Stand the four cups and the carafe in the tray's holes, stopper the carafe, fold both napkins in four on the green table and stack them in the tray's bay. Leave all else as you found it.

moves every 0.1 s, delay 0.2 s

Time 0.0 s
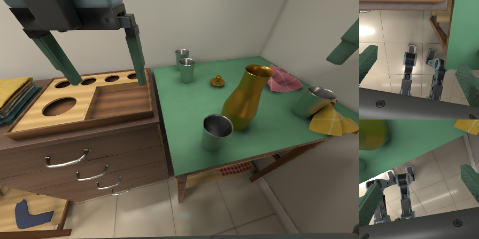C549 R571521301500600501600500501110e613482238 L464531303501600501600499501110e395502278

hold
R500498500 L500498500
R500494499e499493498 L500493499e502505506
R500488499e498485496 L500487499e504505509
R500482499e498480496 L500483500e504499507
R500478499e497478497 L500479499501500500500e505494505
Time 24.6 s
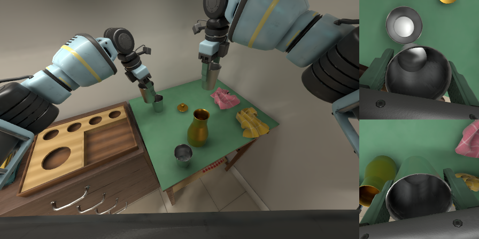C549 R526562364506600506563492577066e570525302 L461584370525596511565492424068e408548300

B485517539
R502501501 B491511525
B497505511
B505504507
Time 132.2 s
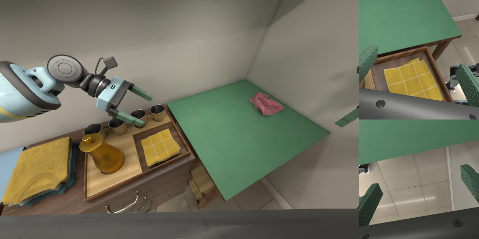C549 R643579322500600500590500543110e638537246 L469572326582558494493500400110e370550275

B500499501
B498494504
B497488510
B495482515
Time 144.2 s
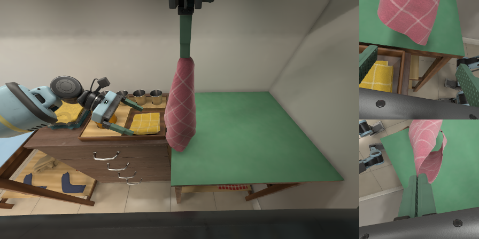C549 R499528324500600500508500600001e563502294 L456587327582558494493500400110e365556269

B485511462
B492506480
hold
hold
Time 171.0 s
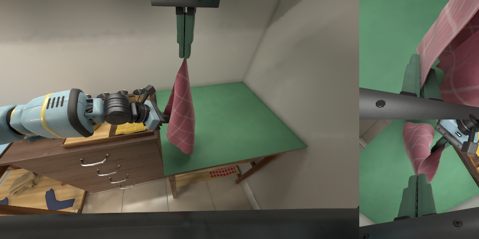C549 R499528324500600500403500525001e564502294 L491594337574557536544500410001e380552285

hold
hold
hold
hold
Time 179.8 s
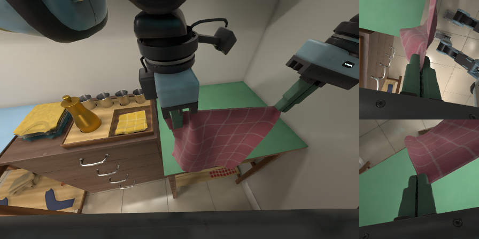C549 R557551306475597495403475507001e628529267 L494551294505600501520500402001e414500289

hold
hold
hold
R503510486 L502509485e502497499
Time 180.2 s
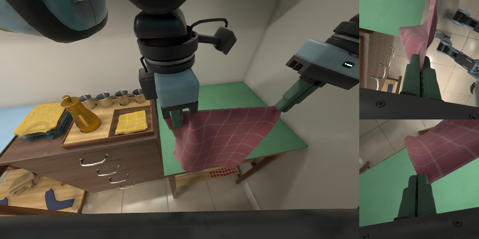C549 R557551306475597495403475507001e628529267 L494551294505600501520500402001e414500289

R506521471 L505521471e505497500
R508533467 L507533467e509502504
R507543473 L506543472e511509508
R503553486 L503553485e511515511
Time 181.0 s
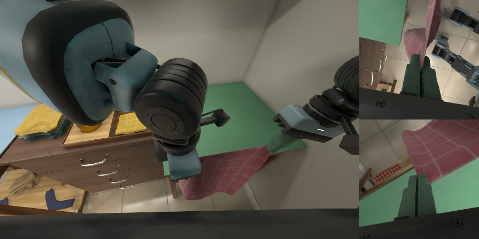C549 R559584294475597495403475507001e636542253 L497584282505600501520500402001e421509295

R494538535 L493538534e495522507
R491530547 L490530546
R490525554e478507537 L488525554
R489521557e474505538 L487520557
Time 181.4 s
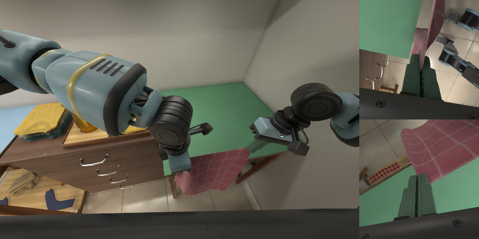C549 R556601308474597494403475507001e631547263 L494601295505600501520500402001e419520299

R489516558e471506537 L487516558
R489511559e468507536 L487512559
R489507560e465504535 L487507560
R488503561 L487503561
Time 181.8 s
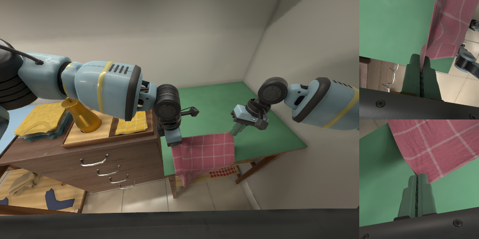C549 R551608333474596494403475507001e618550280 L489608320506600501520499402001e416528301

R488499560 L487500560
R490499554 L488499554e514511504
R491499548 L490499547e518508504
R493498541 L491497542501501501500
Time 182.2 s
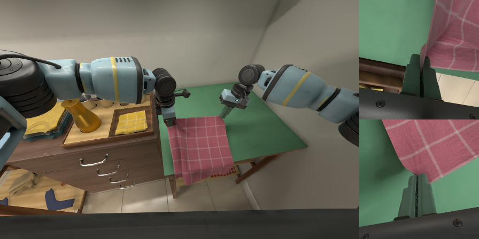C549 R546609357474596494404475507001e600552294 L484608345506600500520499402001e420535302

R495495529501502499500 L492495533
R498489514502503499500 L495490519501502500500
R503487491501504499500 L500488497501504500500
R507486472501504499500e538491485 L504486480500504501500
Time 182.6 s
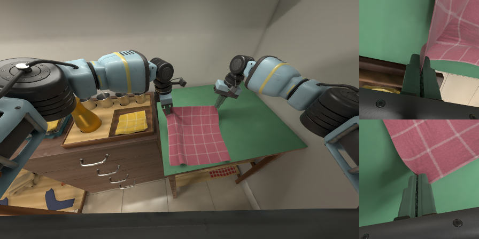C549 R544606370475597495404475509001e586551300 L482606359505600501518500402001e427537303

R509489461501504497500e543490481 L506488471500504502500
R509497454501505491500e538490480 L507496466499505505500
R510506449501505485500e530492482 L507505462499505508500
R510516447501505479500e518493488 L508516460499505511500
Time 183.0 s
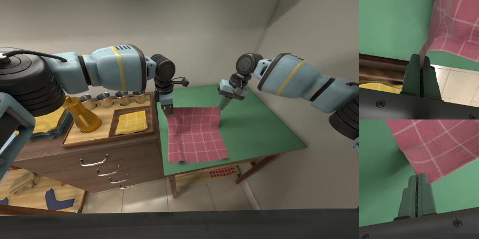C549 R547602355481598498403481515001e602547293 L484602348501600501511501401001e422531302

R510522449501505476500e506496496 L508522461498505512500
R508521459501504479500e499499501 L507521469498504511500
R505514472500502485500e496500503 L505514479499503508500
R502506486500501492500 L502507490500502504500
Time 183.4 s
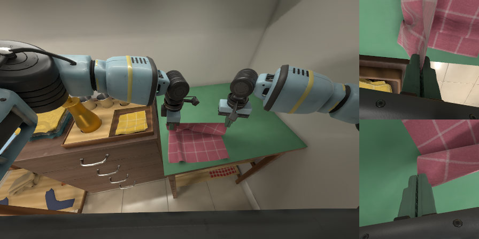C549 R551610334512599501403512522001e607545290 L487610331485599499505500400001e429531303

R501502495
L500500500
hold
hold
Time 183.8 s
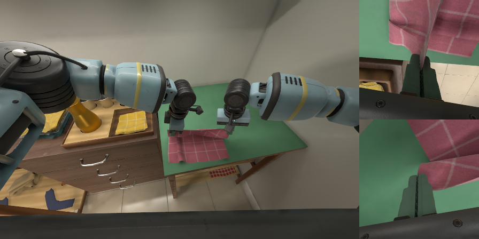C549 R551612331519598501405518523001e606545291 L488612329481598500503500400001e431531303

R499501499500500501500 L500501499
R498505493504500507500 L498504495504501497500
R497509487509499514500 L497508490509503494500
R496511481512499520500 L496510485513504492500e477489496
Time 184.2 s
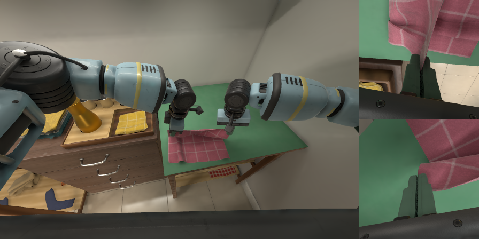C549 R551613329515599503404514524001e609546289 L487612328483598502503502400001e429531302

R495513478514499523500 L495512482515504490500
R495513478515499523500 L495513482515504490500
R496513478514499520500 L496514481513503492500
R498512478512499513500 L498512481512502495500
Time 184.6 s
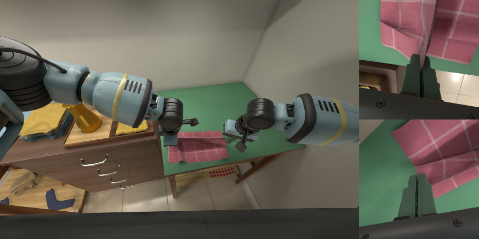C549 R549619321483596523405478521001e625552272 L485619321497597524498524403001e420529302

R500513478509499507500 L500514480510501498500e508505502
R502514480508499503500 L501514481508500500500e513507503
R503513483507500501521 L502511483507500501520
R501507490 L501507490
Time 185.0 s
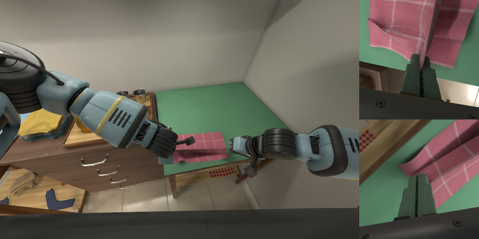C549 R549625312471588537408463515001e632556260 L485625313502592539498539408001e421531302

R500503496501500500500 L500503496
R500500500
hold
hold
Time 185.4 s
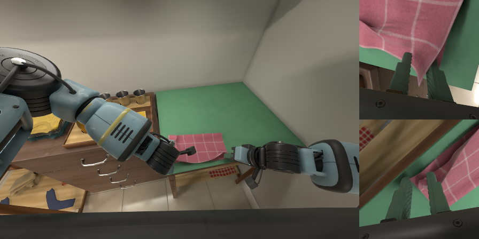C549 R549627309471586541408462514022e633558257 L485627310501591542498542409021e423533303

hold
hold
R500500501
hold
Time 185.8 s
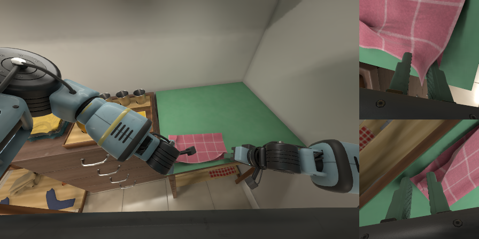C549 R549627309471586541408462514022e633558258 L485627310501591542498542409021e423533303

hold
hold
R500483496 L500482496
R498467491500502500503 L499464494499502500507
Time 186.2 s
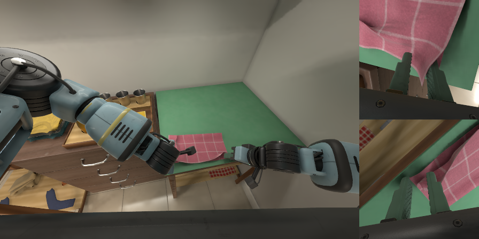C549 R549627309471586541408462514022e633558258 L485627310501591542498542409021e423533303

R492464491497510501500 L492456502495508502500
R485471496494517502503 L484457513490513504511e468460483
R480479501493521502500 L480461522487516503500e467464480
R478485502493523502500 L479467525487517503500e470476482
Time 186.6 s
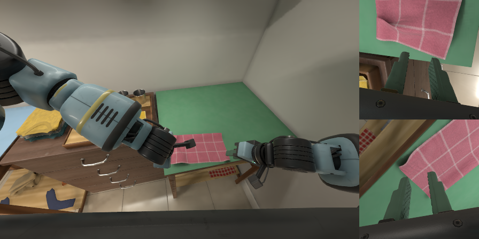C549 R546613307475588541412462528028e632554261 L482609312502594535487535407037e414519298

R478487503493524502504 L479468526487517504509e471495488
R477488502492525502500 L478468527486518505500e470517495
R475487503492526502503 L476468527486519505504e479521499
R474486503491528503500 L478474522488516504500e492510500
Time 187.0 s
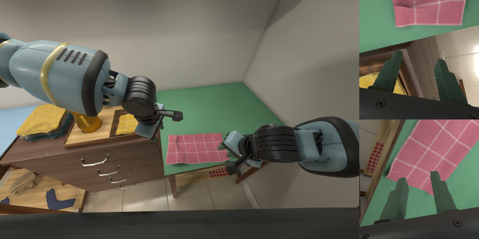C549 R536607307486591538430464561032e620555278 L473594323503599514461514409046e401517293

R473484502491530503503 L485480516491512503500
R472484502491530503500e458493531 L493489508
R471485502491530503504
R471484502491530503500
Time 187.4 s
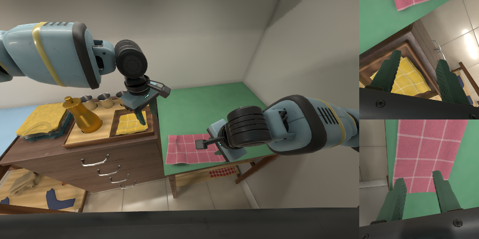C549 R524600308496596529465471589038e603554292 L466585330500600500446500416050e399519293

R471484501491530503503e463493518
R471484501490530503500e466483515
R470484501491530504504e468483512
R470484501491530504500e470490509
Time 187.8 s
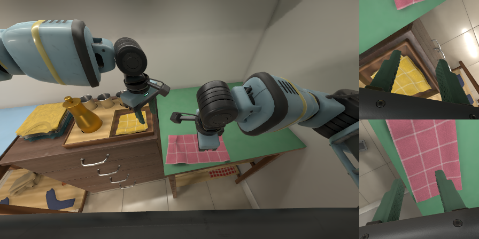C549 R511593309502599515510485598045e586549301 L466585330500600500446500416050e399519293

R472485501491528503500e472494507
R478488502493522502500e479489505
R485492501496516502500e487485503
R492496500498508501500e495490501
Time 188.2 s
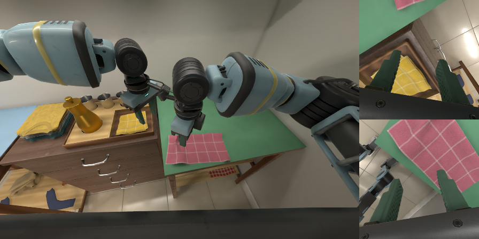C549 R499587309501600502549498587049e575545304 L466586330500600500446500416050e399519293

R498499500
hold
hold
hold
